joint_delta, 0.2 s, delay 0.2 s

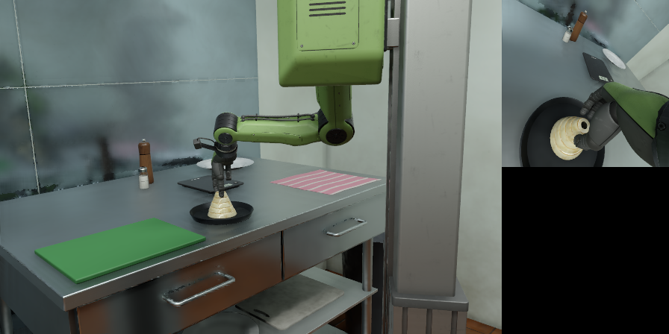R joints -10 36 106 -85 77, 392 -430 80, 0 0 -100, 40 -92 0, 38, tips 15 20 125, 24 73 126, 6 74 126, -10 40 66. Torso joints 913. Base. Camera 0 820 411, 23 -95 -20, -97 -22 -3

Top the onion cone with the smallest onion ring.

R556500556361522541t500480500i500521500m500520500r500500500 B500500500
